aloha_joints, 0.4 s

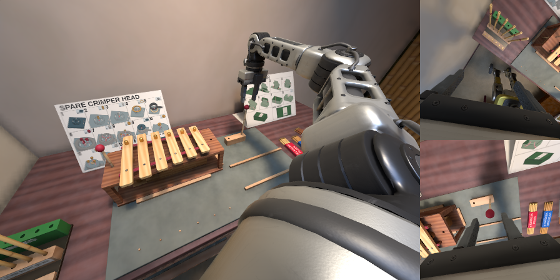R joints 122 76 -118 59 -85 96 4, 397 -616 256, 0 0 -100, -38 -92 0, 50. L joints -14 136 37 95 136 -99 30, 371 291 454, 0 0 -100, 0 -100 0, 110. Torso joints 479. Base. Head -46 40. Camera 99 -61 522, 53 -55 -64, -72 -70 0
[-0.246, 2.371, 0.654, 1.660, 2.375, -1.724, 0.526, 1.00, 2.122, 1.326, -2.058, 1.030, -1.486, 1.677, 0.072, 0.45, 0.479, 0.000, 0.000, 0.000, -0.800, 0.700]

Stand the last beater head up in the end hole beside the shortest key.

[-0.246, 2.370, 0.654, 1.660, 2.375, -1.724, 0.526, 1.00, 2.048, 1.348, -2.068, 1.059, -1.467, 1.591, 0.082, 0.45, 0.479, 0.000, 0.000, 0.000, -0.798, 0.700]
